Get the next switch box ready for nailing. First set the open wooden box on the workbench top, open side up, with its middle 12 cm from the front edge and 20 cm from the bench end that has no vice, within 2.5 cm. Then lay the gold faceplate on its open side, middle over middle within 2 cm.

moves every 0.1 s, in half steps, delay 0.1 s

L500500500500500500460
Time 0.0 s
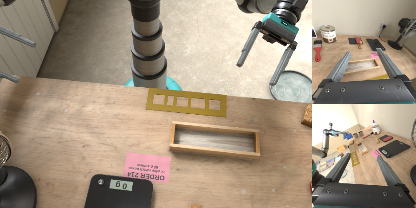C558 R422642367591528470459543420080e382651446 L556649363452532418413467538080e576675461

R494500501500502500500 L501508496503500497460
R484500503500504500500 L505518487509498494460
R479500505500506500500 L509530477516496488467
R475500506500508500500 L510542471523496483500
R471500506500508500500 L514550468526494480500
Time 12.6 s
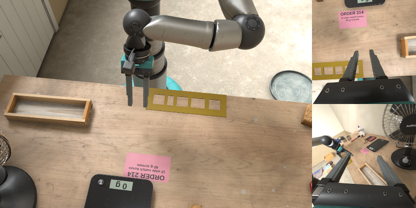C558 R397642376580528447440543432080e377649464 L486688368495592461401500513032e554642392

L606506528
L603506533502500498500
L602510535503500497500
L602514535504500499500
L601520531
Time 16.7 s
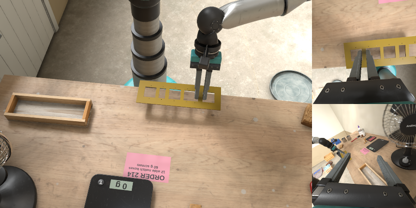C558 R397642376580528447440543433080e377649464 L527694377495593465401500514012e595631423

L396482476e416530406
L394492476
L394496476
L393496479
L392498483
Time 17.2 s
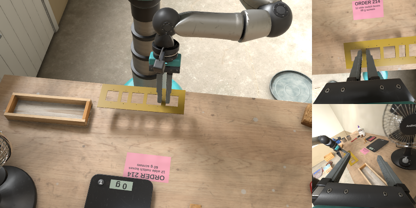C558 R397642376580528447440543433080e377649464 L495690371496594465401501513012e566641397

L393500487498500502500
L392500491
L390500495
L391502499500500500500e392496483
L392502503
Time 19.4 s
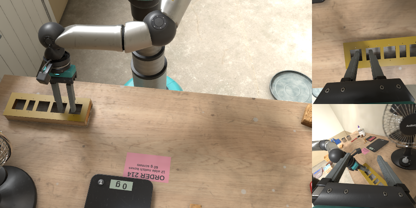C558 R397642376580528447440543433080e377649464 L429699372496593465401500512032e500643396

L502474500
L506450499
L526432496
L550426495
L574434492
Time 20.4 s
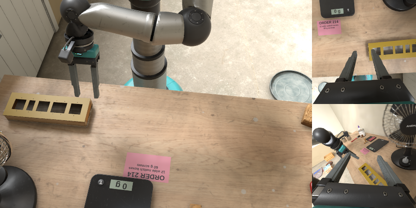C558 R397642376580528447440543432080e377649464 L450677369495593464401500513042e520632386

L500502500
hold
hold
L500500500
hold
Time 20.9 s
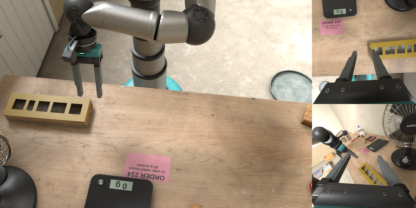C558 R397642376580528447440543433080e377649464 L452676369496593464401500512042e521631386

hold
hold
hold
hold
hold
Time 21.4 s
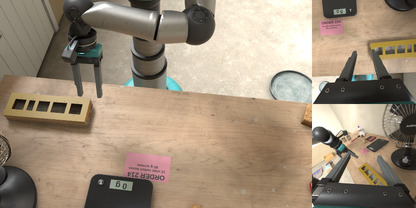C558 R397642376580528447440543433080e377649464 L452676369496593465401500512042e521631386

done
